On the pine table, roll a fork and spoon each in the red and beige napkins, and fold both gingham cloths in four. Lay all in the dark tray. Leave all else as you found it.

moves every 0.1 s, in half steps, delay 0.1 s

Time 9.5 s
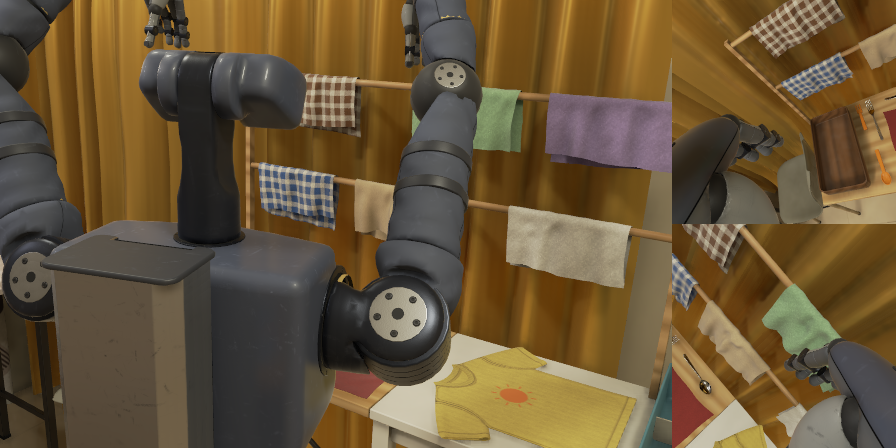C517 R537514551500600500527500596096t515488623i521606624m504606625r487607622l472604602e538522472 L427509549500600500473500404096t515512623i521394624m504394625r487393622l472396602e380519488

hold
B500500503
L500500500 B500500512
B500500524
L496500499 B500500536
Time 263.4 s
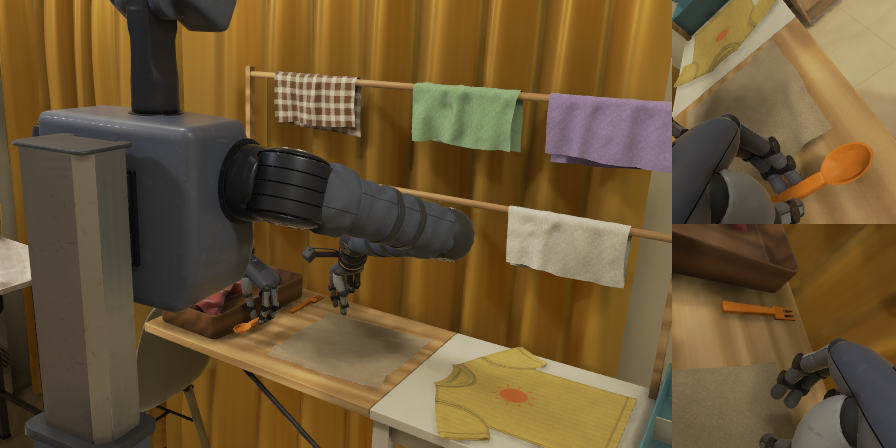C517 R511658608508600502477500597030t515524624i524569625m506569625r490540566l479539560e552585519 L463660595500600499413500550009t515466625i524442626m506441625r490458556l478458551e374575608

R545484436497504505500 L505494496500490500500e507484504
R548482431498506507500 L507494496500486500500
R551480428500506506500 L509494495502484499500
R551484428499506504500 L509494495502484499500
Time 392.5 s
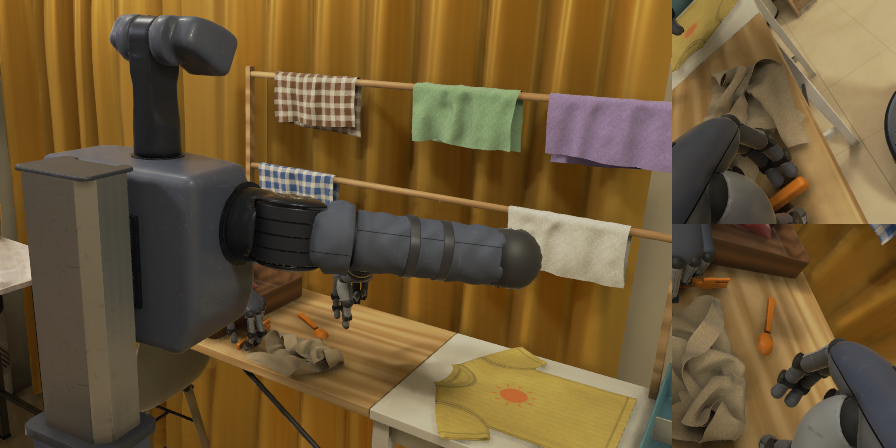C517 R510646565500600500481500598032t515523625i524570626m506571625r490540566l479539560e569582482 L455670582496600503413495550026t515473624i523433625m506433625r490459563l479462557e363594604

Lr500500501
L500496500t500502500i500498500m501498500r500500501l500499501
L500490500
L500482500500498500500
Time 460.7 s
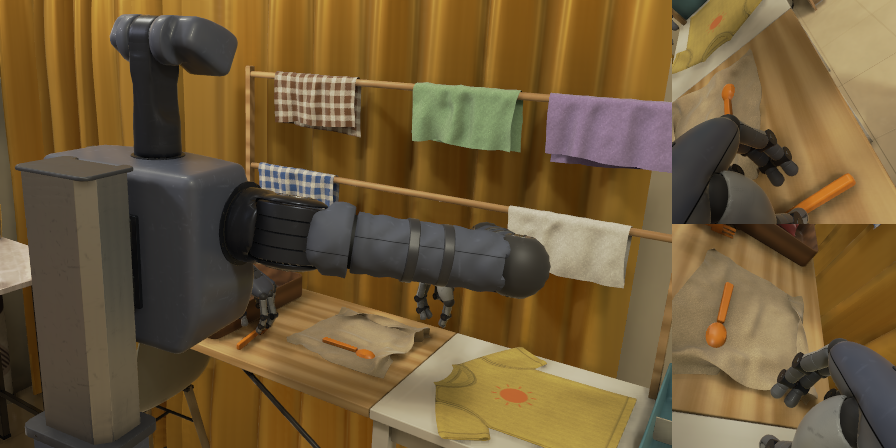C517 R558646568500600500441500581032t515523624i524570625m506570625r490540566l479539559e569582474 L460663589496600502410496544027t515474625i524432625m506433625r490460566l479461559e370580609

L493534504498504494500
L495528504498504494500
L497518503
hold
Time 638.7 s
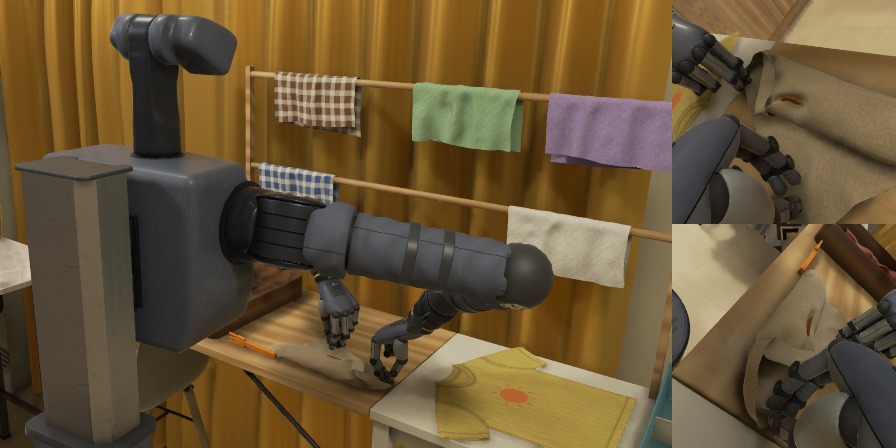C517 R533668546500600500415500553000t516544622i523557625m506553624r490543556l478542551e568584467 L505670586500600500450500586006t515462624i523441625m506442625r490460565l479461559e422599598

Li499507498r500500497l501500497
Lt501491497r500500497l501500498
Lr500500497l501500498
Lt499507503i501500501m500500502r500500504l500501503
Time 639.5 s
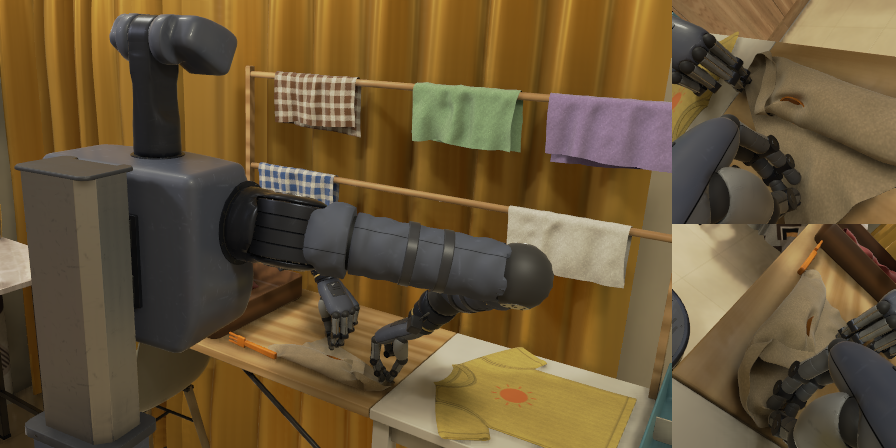C517 R533668546500600500415500553000t516544622i523557625m506553624r490543556l478542551e568584467 L505670586500600500450500586000t516456624i524440625m506447625r490460566l479461559e422599598

Lt499497500m500505500
Li500501500m500501499
Lt500492497i499505499m499504498r500500499l500499499
Lt500483494i498510498m499509496r500500497l500500498
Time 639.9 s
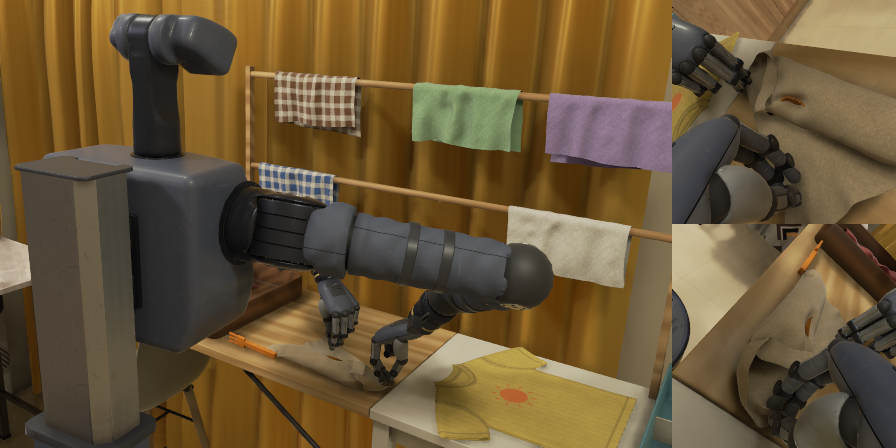C517 R533668545500600500415500553000t516544622i523557625m506553624r490543556l478542551e568584467 L505670585500600500450500586000t516456625i524440625m507449626r490460566l479461559e422599598

Lt501481492i498510497m499511495l501500497
Lr500500497l501500497
Lt500483493i499508497m498510495r500500497
Ll500500498
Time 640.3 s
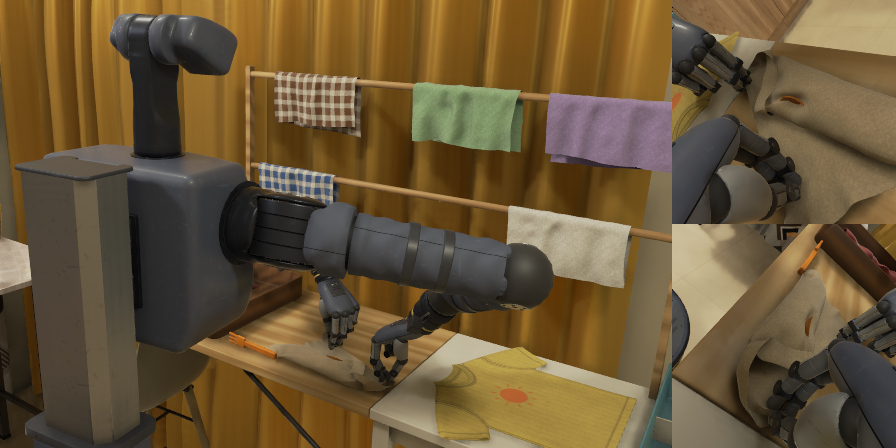C517 R533668545500600500415500553000t516544622i523557625m506553624r490543556l478542551e568584467 L505670585500600500450500586000t517452624i523444625m507450625r491460562l479461556e421599598

L498502501t499486494i499507497m499508496
R499500502 L498496501t499498498i499503499m501498499r500500502l500500501
R495500506 L498490501498500499500t499510500i499500500m501490501r499499504l500500503
R494498508 L500484500t498514501i500499501m501488502r500500504
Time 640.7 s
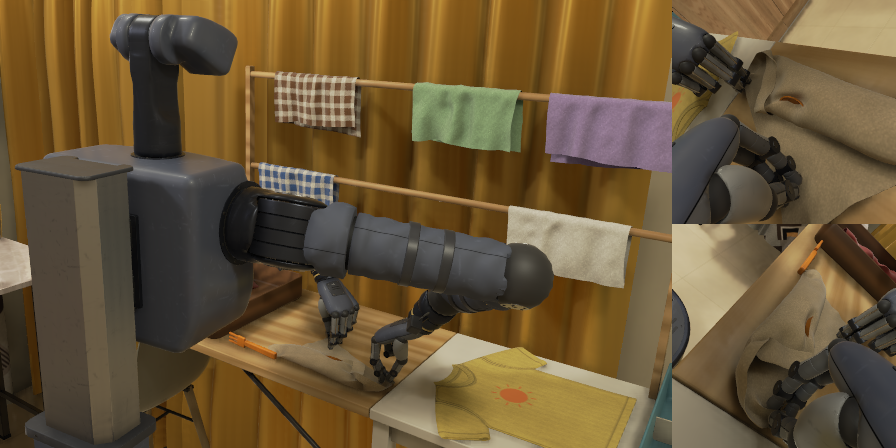C517 R533669546500600500415500553000t516545622i523557625m506553624r490543556l478542551e568584467 L505669586500600500450500586000t517451623i524443625m506453623r491460562l479461555e421599598

R493498506 L500488500498500499500t498514501i500497500m500487502r500499503l500500503
R495500506 L500494500498500499500t498518501i500489500m500483502r500500502
R495500506 L500498500498500499500t499515500i500488499m500486500l500500502
R495500506 L499500498498500499500t500511500i500490500
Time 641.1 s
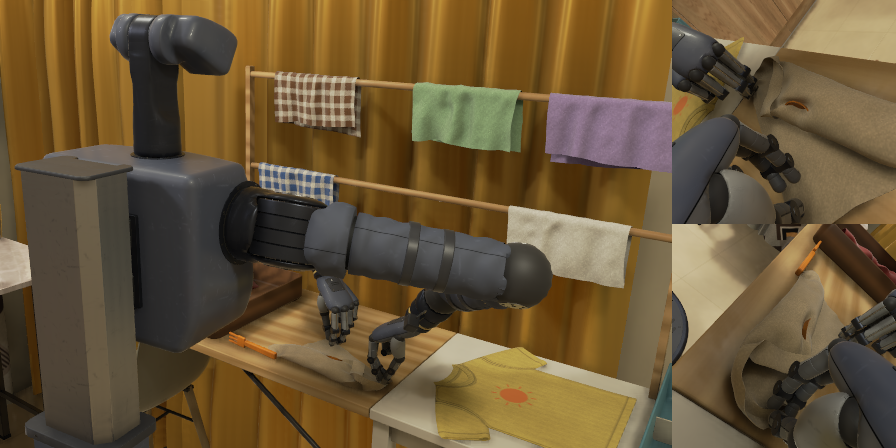C517 R532668547500600500415500553000t516545622i523557625m506553624r490543556l478542551e568584468 L505667586501600498450502586018t515469624i524437625m506436625r490460566l479461559e420599599

R495500506 L499500498498500499500m500496500
R495500506 L499500498498500499500
R495500506
R495500506
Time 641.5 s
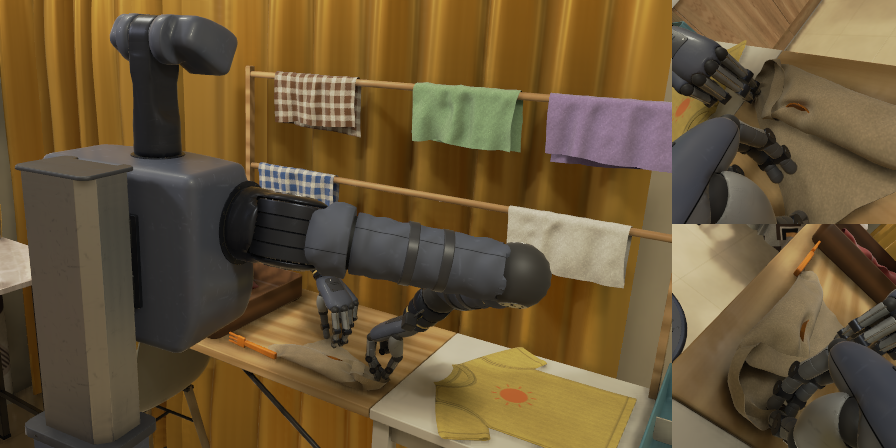C517 R531668548500600500415500553000t516545622i523557625m506553624r490543556l478542551e569584470 L505667585502600496450504586032t515477624i524430625m506429625r490460566l479461560e420599599

R495500506 L500500500499500498500
R494500508
R494500508
R493500506 L500502500
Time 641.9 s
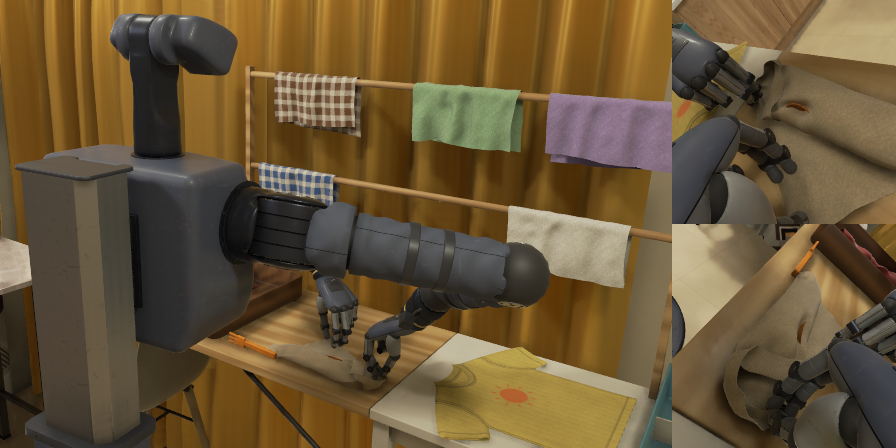C517 R530668550500600500415500553000t516545622i523557625m506553624r490543556l478542551e569585471 L505667585503600496450505586033t515477624i524430625m506429625r490460566l479461560e420600599

L500504500
L500506500
L500508500
L500510500
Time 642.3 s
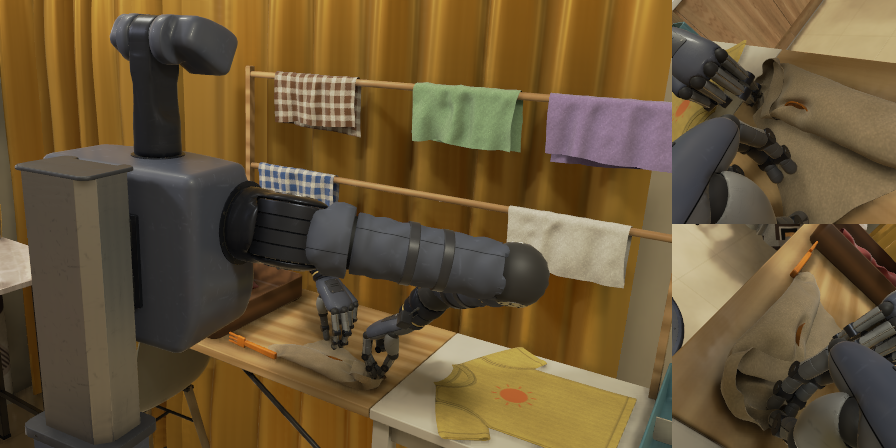C517 R529669551500600500415500553000t516545622i523557625m506553624r490543556l478542551e569585472 L505669585503600496450505586033t515477624i524430625m506429625r490460566l479461560e420600599

L500510500
L500508500e504498499
L499510498
R501500502
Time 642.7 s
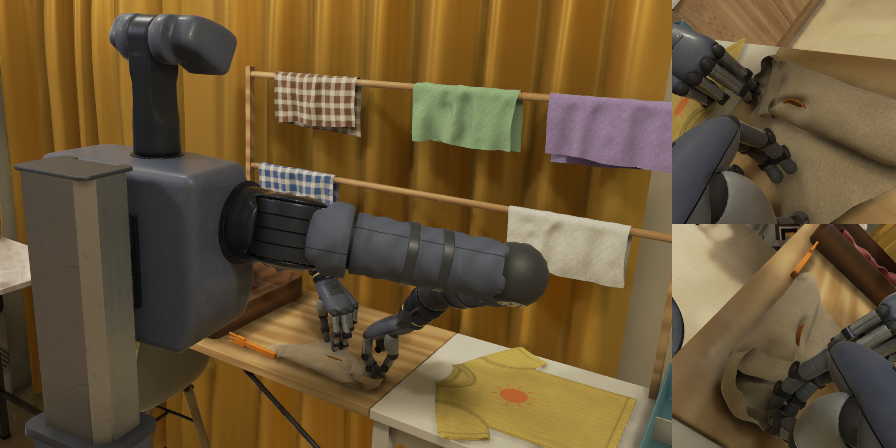C517 R529668550500600500415500553000t516545622i523557625m506553624r490543556l478542551e569585472 L505670585503600496449505586033t515477624i524430625m506429625r490460566l479461560e420600598

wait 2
Lt500499500
Lt500497500i500502500m500502500
Lt500494499m500503499r500500499l500500499
Lt501487498i499506499m500506498r500500497l501500497
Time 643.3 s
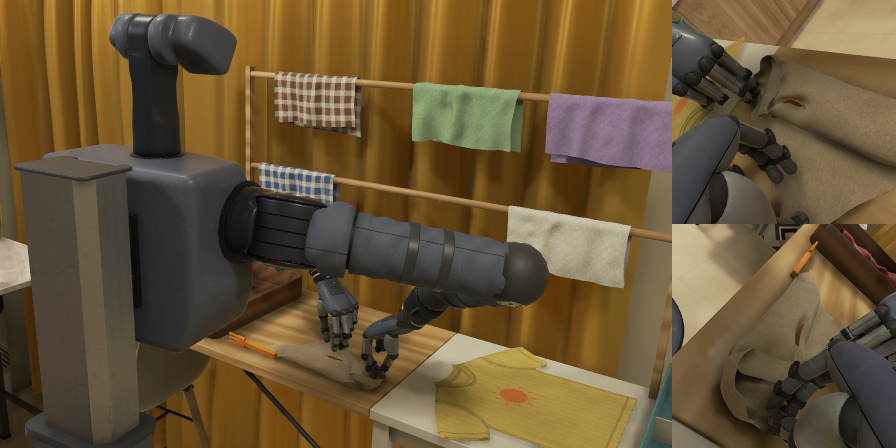C517 R529668551500600500415500553000t516545622i523557625m506553624r490543556l478542551e569585472 L505670585503600497449504586032t515477624i524430625m506430625r490460566l479461560e421600598

Lt501482496i499508498m500507498
Lm500506498r500500497
Lt501490497i500505499m500505499r500500497l501499497
Li500504500m500504500
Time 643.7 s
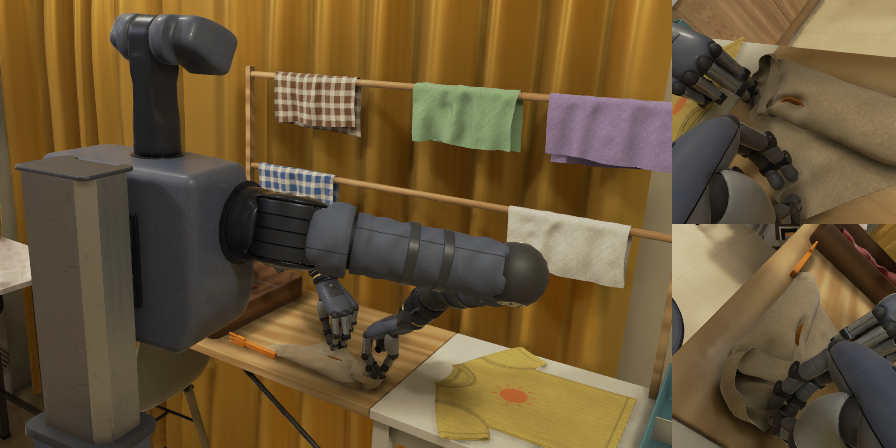C517 R529668551500600500415500553000t516545622i523557625m506553624r490543556l478542551e569585472 L505670585503600496450505586008t516461621i523438623m506438623r490460563l479461557e421600598

L498502501t500499500i500502500m500502500r500500497
Lt499514504i501493502m500494502r500499504l500501505
Lt499510504i501495502m500497502r500500505
Lt499503502i500498501m500500501r500500503l500500503
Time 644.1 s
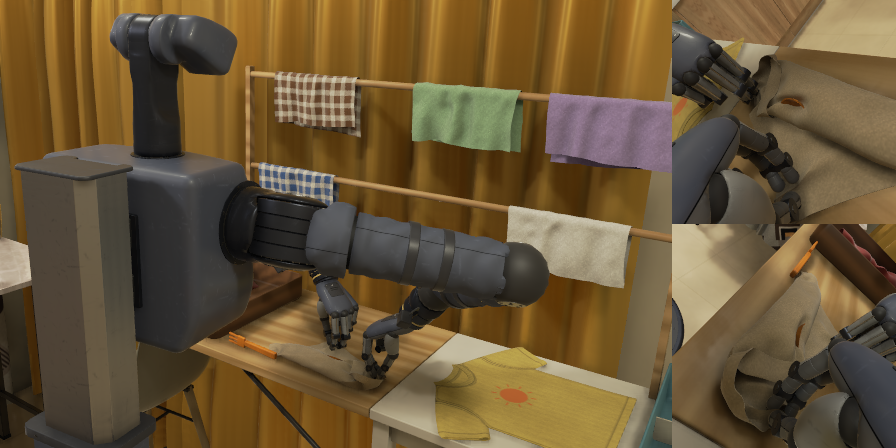C517 R529668551500600500415500553000t516545622i523557625m506553624r490543556l478542551e569585472 L505670585503600496450505586010t516463622i523438624m506437624r490460563l479461557e421601598

Lt500495499i499505499m500506499r500499498l500500498
Lt501489497i499508498m500508498r500500497
Lt501489497m500506498r500500497l501500497
Li500505499m500504499r499500497l501499497
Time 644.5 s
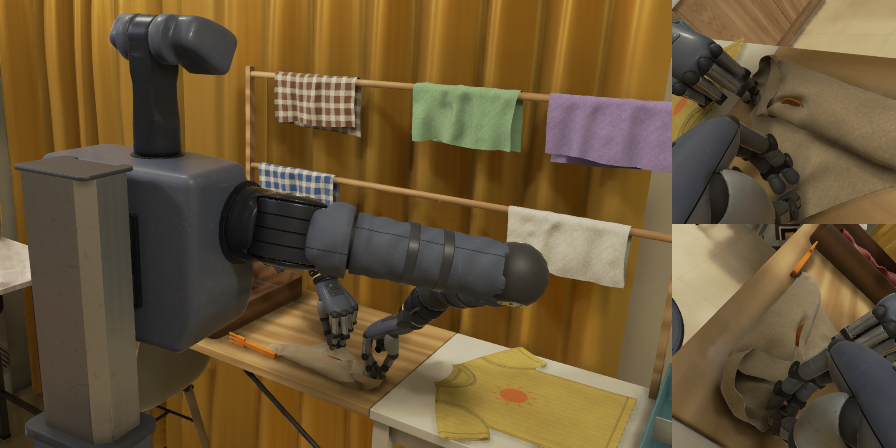C517 R529668551500600500415500553000t516545622i523557625m506553624r490543556l478542551e569585472 L505670585503600496450505586001t516458621i523441624m506443623r490459562l479461557e421600598

Lt500494498m500503499
Lt500494498i499505499m500504499r500500497l500500498
Lt500493498r500499497l500500498
Ll500500498
Li500505498m499505498r500499498l500499498
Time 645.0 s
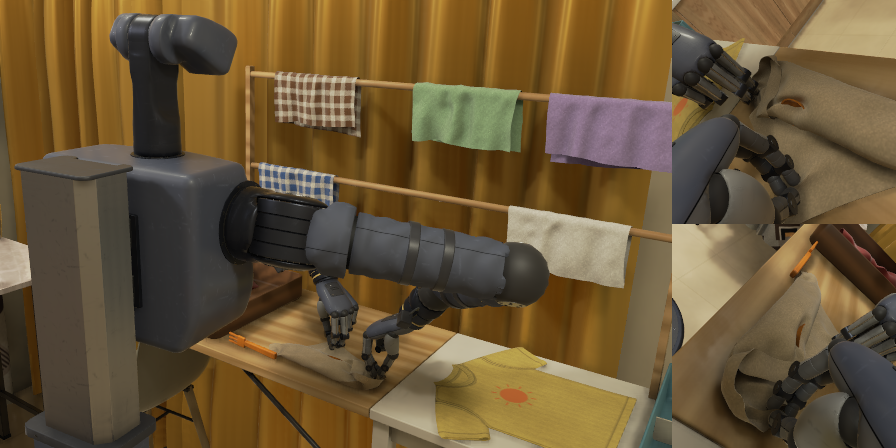C517 R529668551500600500415500553000t516545622i523557625m506553624r490543556l478542551e569585472 L505670585503600496450505586000t516457621i523442624m506444624r490459559l479460554e421600598

Lt500492497i500506498r500499498
Ll500499499
Lm500505498r499499499l500499499
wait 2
Lr500499500
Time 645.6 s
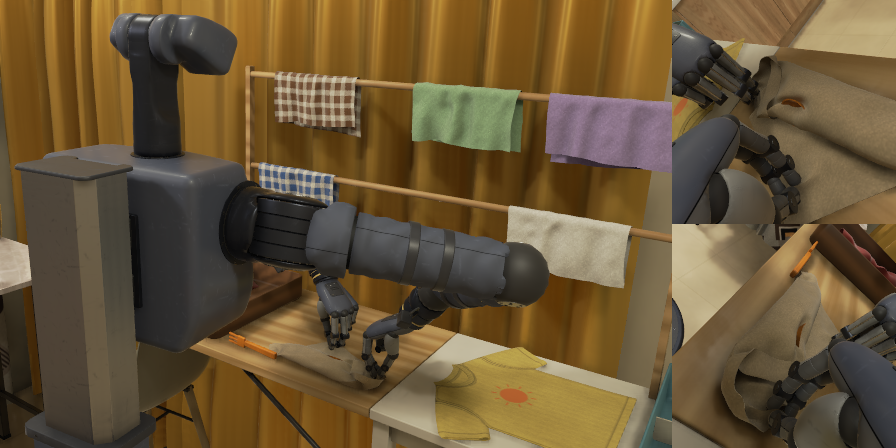C517 R529668551500600500415500553000t516545622i523557625m506553624r490543556l478542551e569585472 L505670585503600496450505586000t517456622i524443624m506445623r490457556l478459551e421600598

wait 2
R500498500 L496500501
R500496500 L496496501501498502500
R500492500 L496490499
R500488500 L495484497500496500500
R498484501 L495478497500494500500t500492497
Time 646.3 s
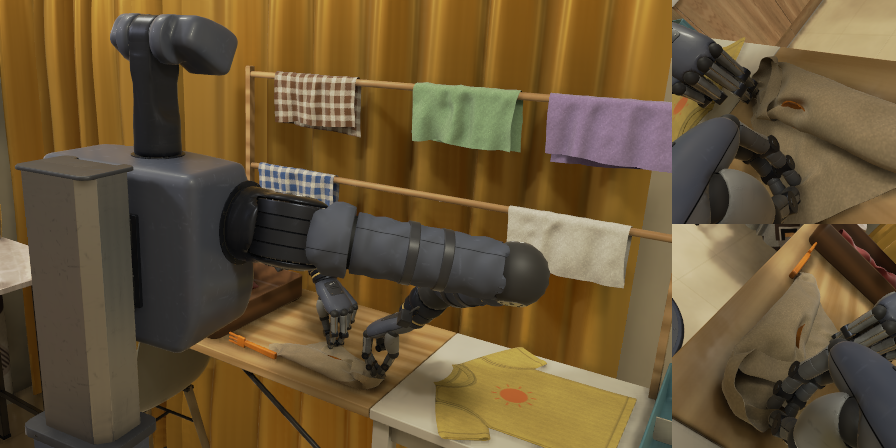C517 R529668551500600500415500553000t516545622i523557625m506553624r490543556l478542551e569585472 L504669585502600496449505586000t517456622i524443624m506446623r490457556l478459551e420600599

R498484501 L493476498502494501500
R500484500 L493478496502494501500
R500484500 L493478496500494500500i499506499
R500484500 L493478498500494500500
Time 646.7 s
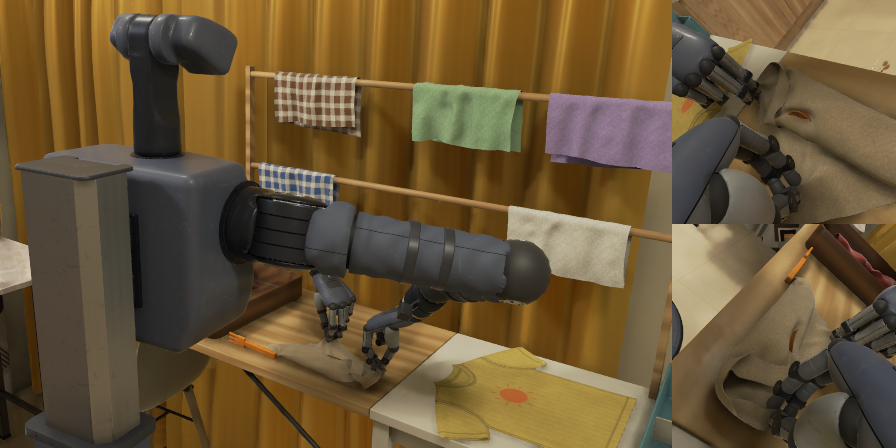C517 R529664551500600500415500553000t516545622i523557625m506553624r490543556l478542551e569584471 L503665584502600497445503583000t517456622i524443624m506446623r490457556l478459551e416597601

R500484500 L493478496501494502500
R498484501 L493480496502494501500t500491497m500504499e491474511
R498484501 L493478496502492501500i499506498e489472512
R500482500 L490478495501492502500e482480510
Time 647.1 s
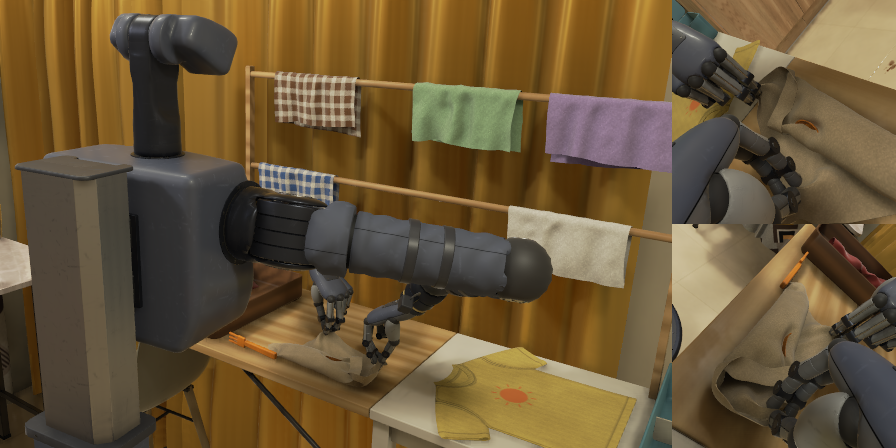C517 R529661551500600500415500553000t516545622i523557625m506553624r490543556l478542551e569583470 L502660584502600498441502581000t517457622i524444625m506447623r490457556l478459551e413593604

R499482502 L488478495501492502500t500490496i498507498m500505498
R499482502 L488476495502490501500
R499482502 L490476495502490501500t500489496
R499480502 L489478493500492500500m499505498
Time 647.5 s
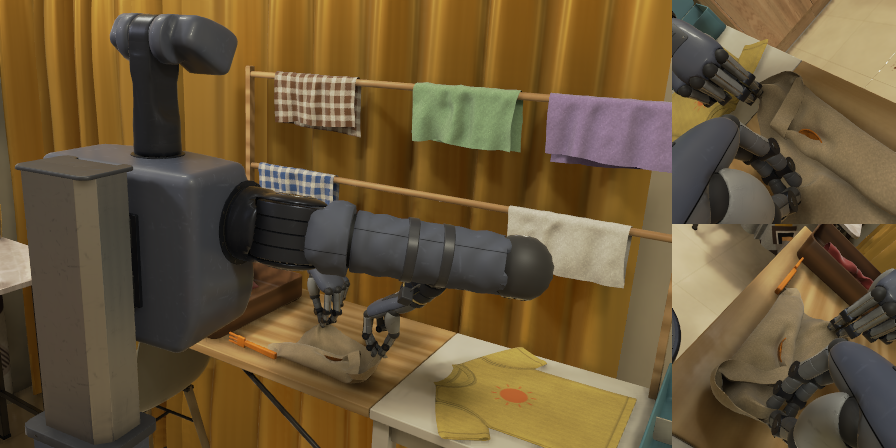C517 R529657551500600500415500553000t516545622i523557625m506553624r490543556l478542551e569581469 L499655583500600500435501576000t517457622i523444625m506447624r490457556l478459551e409588606

R498478501 L490476495500494500500i499508497
R498476501 L491474497500492500500
R498474501 L491472497500492500500m500506497
R497472503e501488498 L489468497500492500500
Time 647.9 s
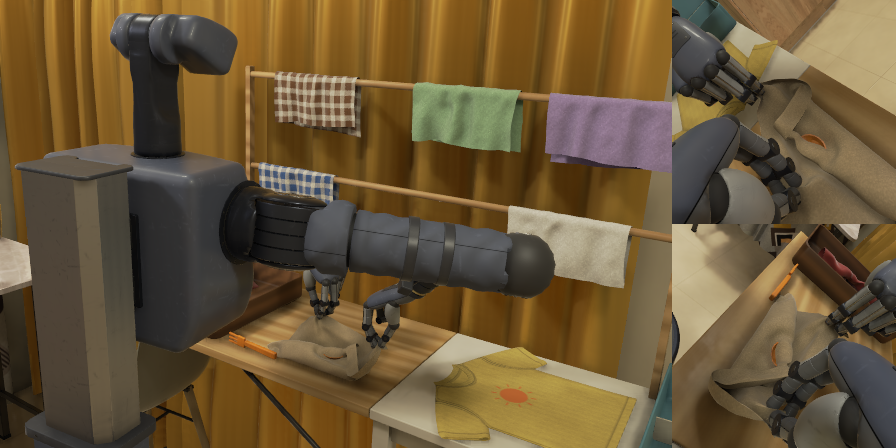C517 R529652551500600500415500553000t516545622i523557625m506553624r490543556l478542551e569580468 L497649582500600500431500572000t517457623i523444625m506447624r490457556l478459551e406584608

R495468504500502500500e501484498 L488466495500492500500t500488495
R494466502 L488466495500492500500
R496466501500502500500 L488466495498494501500
R497468503 L488468495498494501500e487470504
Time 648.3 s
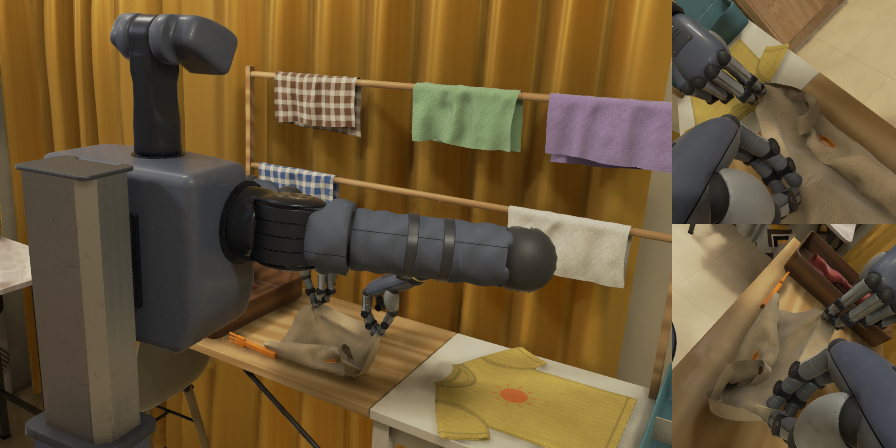C517 R528645552500600500416500554000t516545622i523557625m506553624r490543556l478542551e569577468 L495642581500600500426500568000t517457623i523444625m506447624r490457556l478459551e402579609

R495468504500502500500 L489470497501494502500e489468503
R497472503 L491472497500494500500
R496478501498502501500 L493478498500494500500
R496482501 L496484499
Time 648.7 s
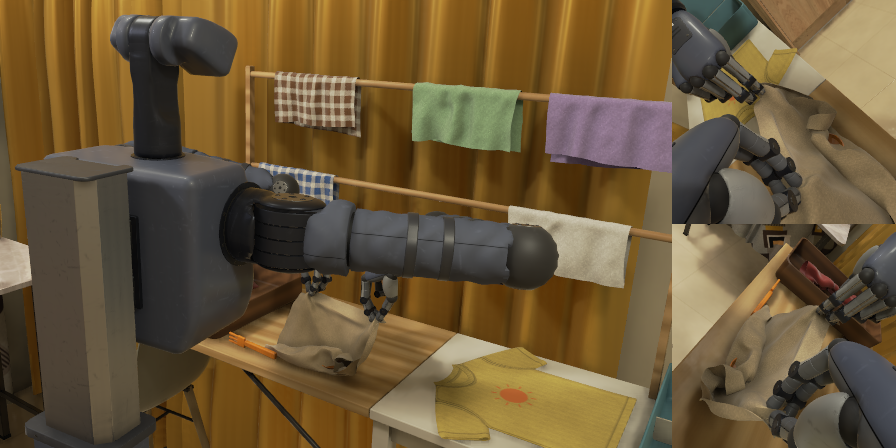C517 R527638553500600501416500555000t516545622i523557625m506553624r490543556l478542551e569576467 L492635580500600500423500564000t517457623i524444625m506447624r490457556l478459551e399573610

R498488501 L498490499
L498494499
hold
R500500500 L500500500
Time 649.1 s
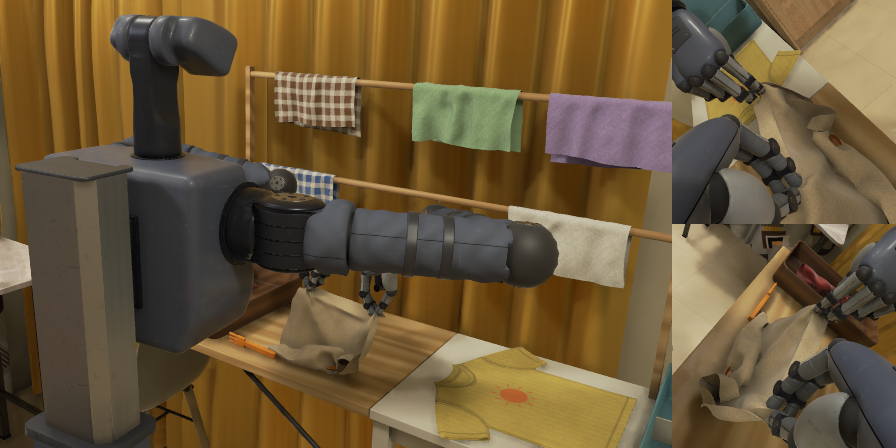C517 R527635553500600500417500555000t516545622i523557625m506553624r490543556l478542551e569576467 L492633580500600500422500563000t517457623i524444625m506447624r490457556l478459551e398571610

hold
hold
hold
hold
R500496500 L500496500500498500500
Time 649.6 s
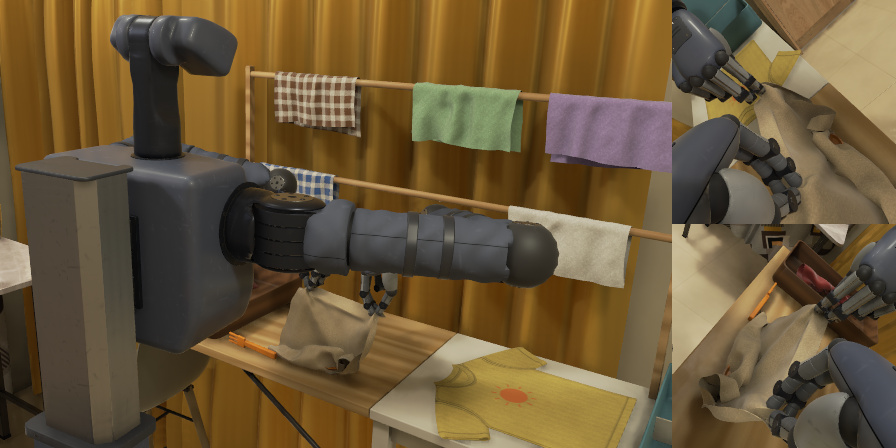C517 R527635553500600500417500555000t516545622i523557625m506553624r490543556l478542551e569576467 L492633580500600500422500563000t517457623i524444625m506447624r490457556l478459551e398572610

R498492501 L498492501
R498484501 L496486499
R498478501 L496480499500498500500
R496472501 L496476499
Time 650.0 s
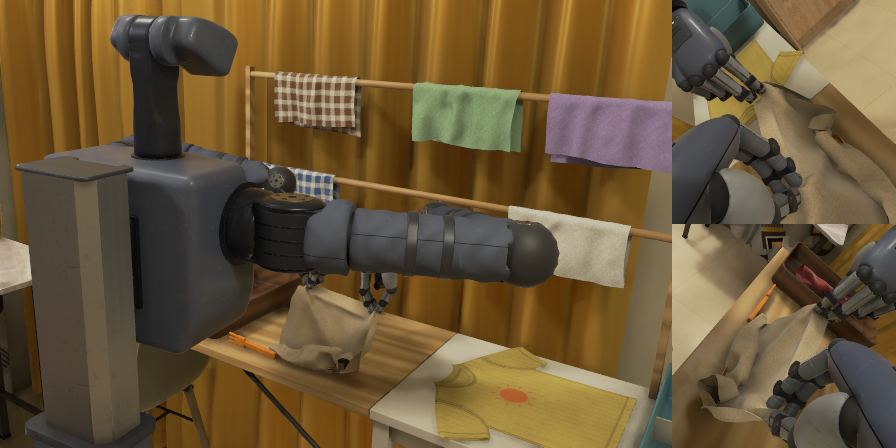C517 R527634553500600500417500555000t516545622i523557625m506553624r490543556l478542551e569575467 L491631580500600500422500562000t517457623i524444625m506447624r490457556l478459551e397571610

R497468503 L494472500500498500500
R497464503 L494468500500496500500
R497462503e502486499 L494464500500496500500
R496460501e498484501 L494462500500496500500
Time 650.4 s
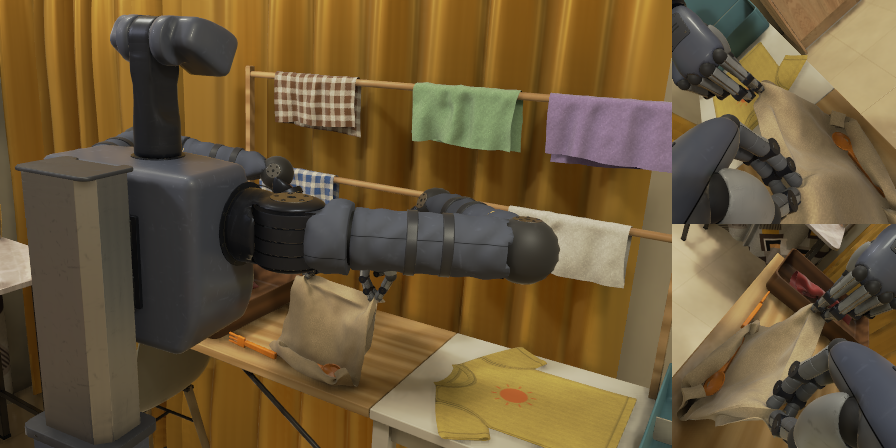C517 R526627553500600500417500555000t516545622i523557625m506553624r490543556l478542551e569574467 L490625580500600500420500561000t517457623i524444625m506447624r490457556l478459551e395567610

R494460502e500486500 L494464500500496500500
R494460502500500500500 L494466500500496500500
R497460503 L494464500
R497464503 L494466500500498500500
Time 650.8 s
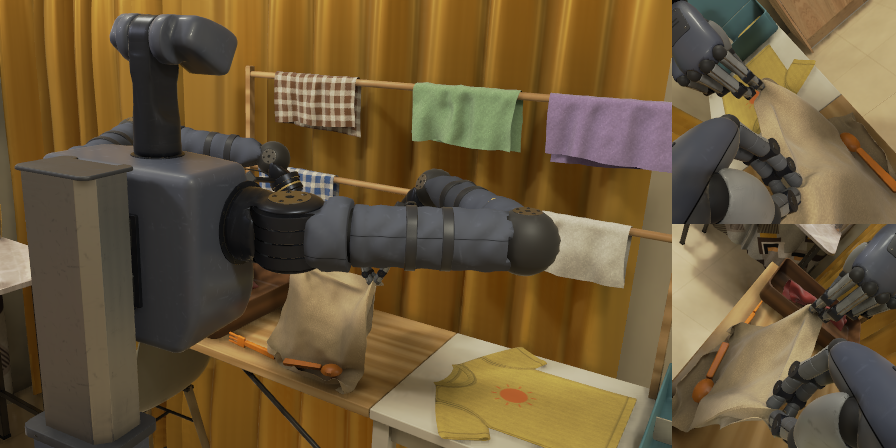C517 R525618554500600500417500556000t516545622i523557625m506553624r490543556l478542551e569571467 L489617580500600500419500558000t517457623i524444625m506447624r490457556l478459551e393563610

R497468503 L494468500500496500500e489476497
R498472501 L494474500
R498476501 L496480499500498500500
R498484501 L498486501
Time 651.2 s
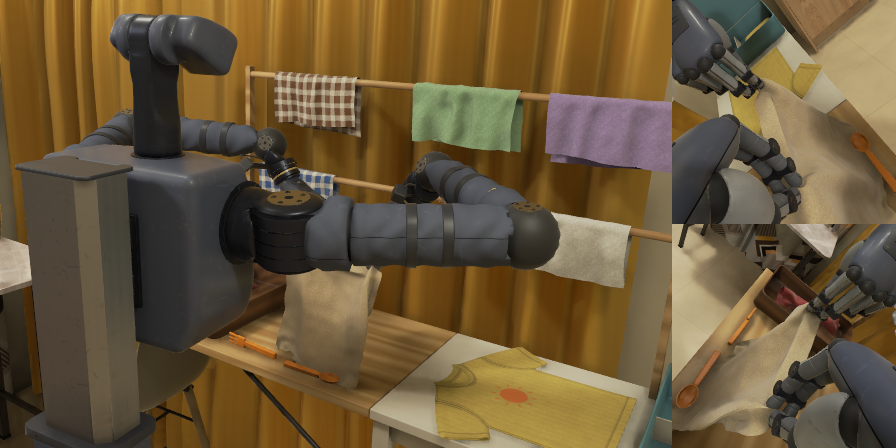C517 R525610554500600500417500556000t516545622i523557625m506553624r490543556l478542551e569569468 L487610580500600500417500556000t517457623i524444625m506447624r490457556l478459551e391558609

R499490502 L498490501
R499494502
hold
hold
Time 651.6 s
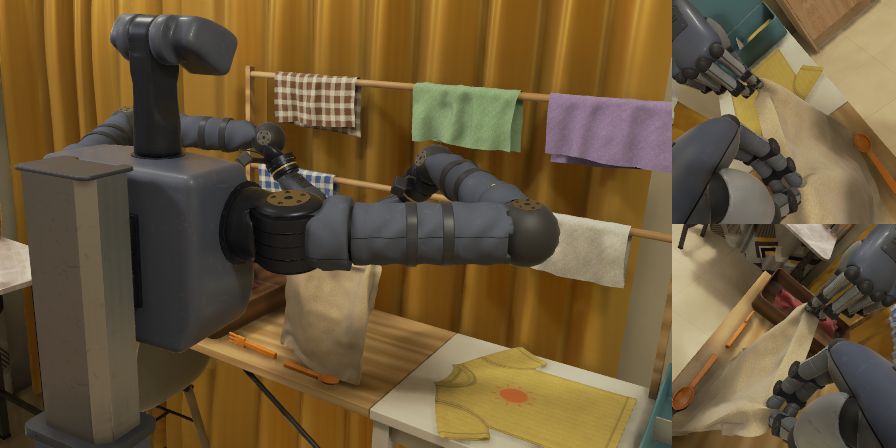C517 R524608555500600500417500555000t516545622i523557625m506553624r490543556l478542551e569568469 L487608580500600500417500556000t517457623i524444625m506447624r490457556l478459551e390558609

hold
hold
hold
hold
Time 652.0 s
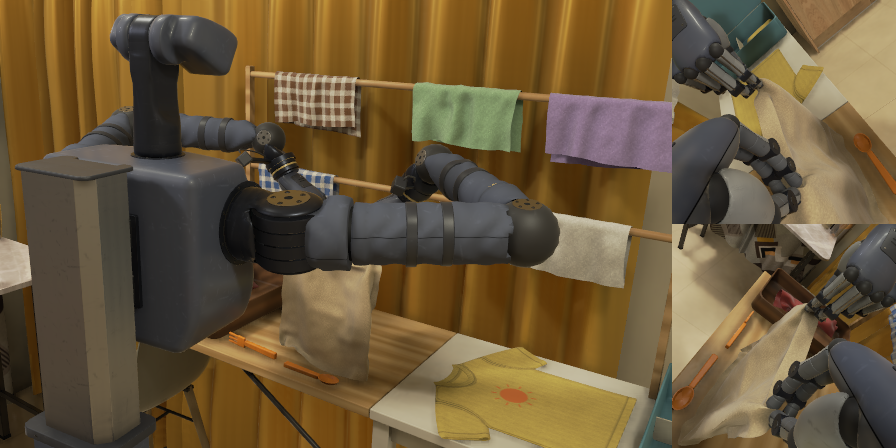C517 R524608555500600500417500555000t516545622i523557625m506553624r490543556l478542551e569568469 L487608580500600500417500556000t517457623i524444625m506447624r490457556l478459551e391558609

hold
hold
hold
R498498501 L498496501
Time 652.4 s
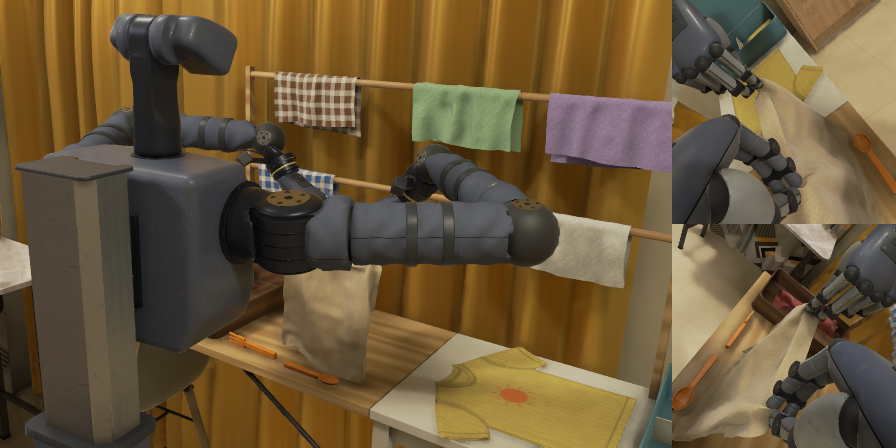C517 R524608555500600500417500555000t516545622i523557625m506553624r490543556l478542551e569568469 L487608580500600500417500556000t517457623i524444625m506447624r490457556l478459551e391558609

R496494501 L495494504
R494488502 L491490505
R490486503 L487486506
R489484503 L485482507
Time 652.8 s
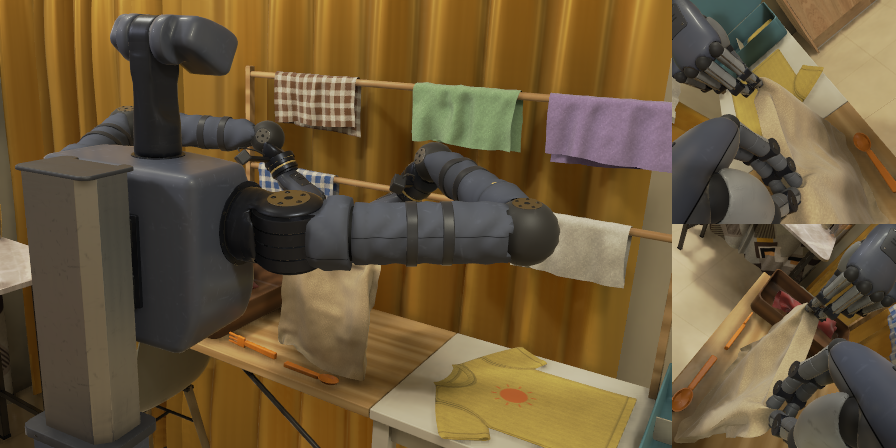C517 R524607555500600500417500556000t516545622i523557625m506553624r490543556l478542551e569568470 L486607580500600500417500556000t517457623i524444625m506447624r490457556l478459551e389557609

R487482504 L485482505
R487482504 L485482507
R489482505 L483482507
R489482505 L485482507
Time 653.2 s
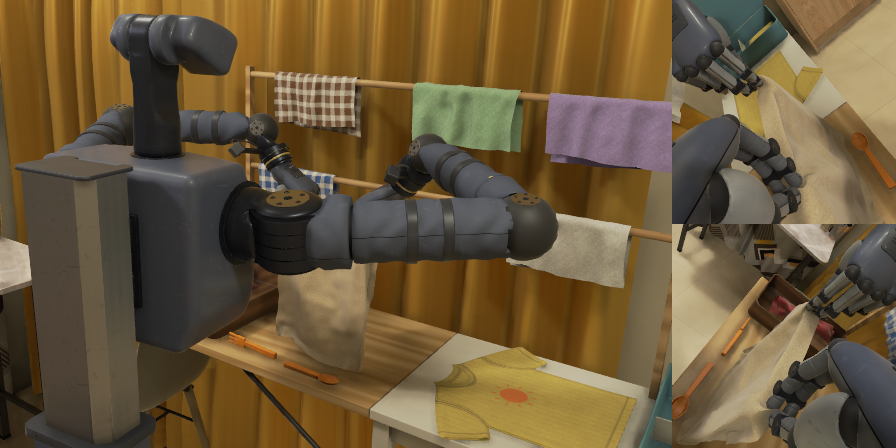C517 R521603556500600500417500555000t516545622i523557625m506553624r490543556l478542551e569567472 L483603582500600500417500556000t517457623i524444625m506447624r490457556l478459551e386556609

R489484503 L487484506
R492488502 L491488505
R496494501 L494494502
R498498501
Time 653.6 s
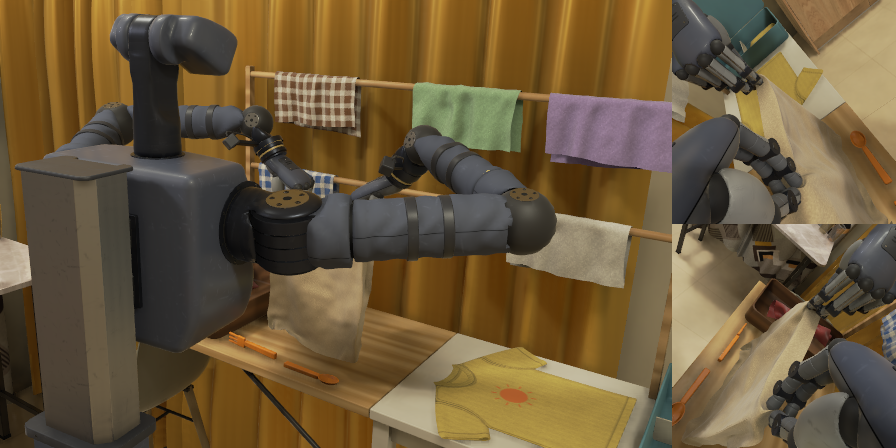C517 R519599557500600500417500555000t516545622i523557625m506553624r490543556l478542551e569566474 L480599583500600500417500556000t517457623i524444625m506447624r490457556l478459551e383556609

hold
L500498500
hold
hold
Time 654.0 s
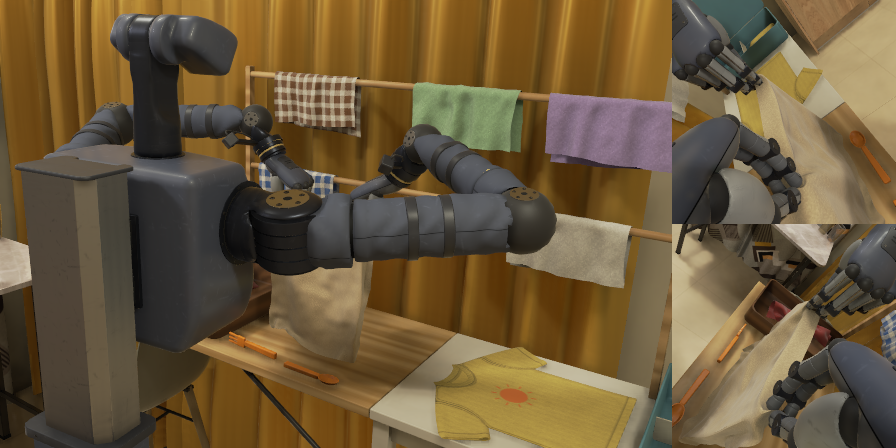C517 R519599557500600500417500555000t516545622i523557625m506553624r490543556l478542551e569565474 L480599583500600500417500556000t517457623i524444625m506447624r490457556l478459551e383555609

hold
hold
hold
hold
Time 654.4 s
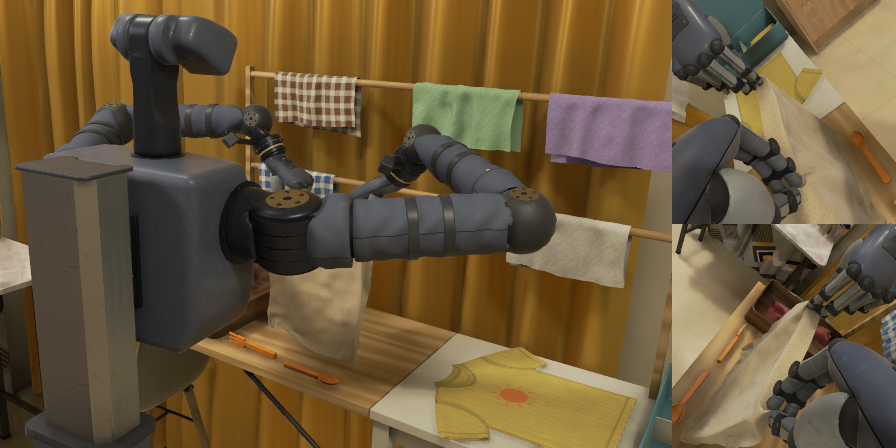C517 R519599557500600500417500555000t516545622i523557625m506553624r490543556l478542551e569566474 L480599583500600500417500556000t517457623i524444625m506447624r490457556l478459551e383555609

hold
hold
hold
hold
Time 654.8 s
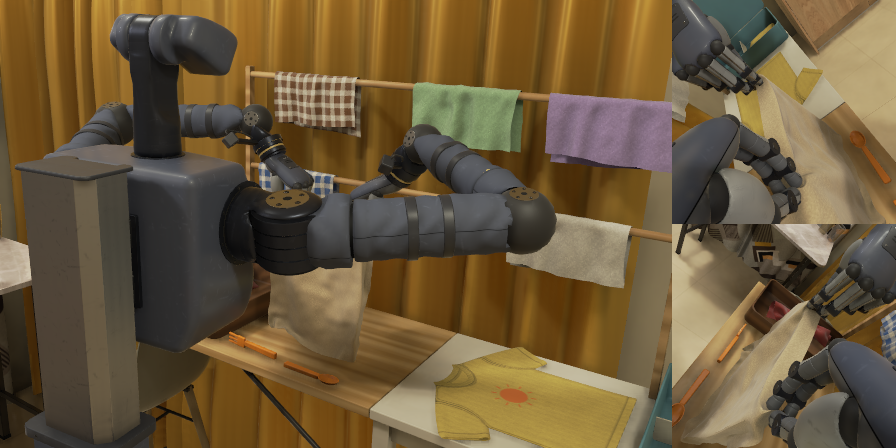C517 R519599557500600500417500555000t516545622i523557625m506553624r490543556l478542551e569566474 L480599583500600500417500556000t517457623i524444625m506447624r490457556l478459551e383555609

hold
hold
R499502498 L498504499
R497508497 L497510497e498496499
R496514495 L496514495
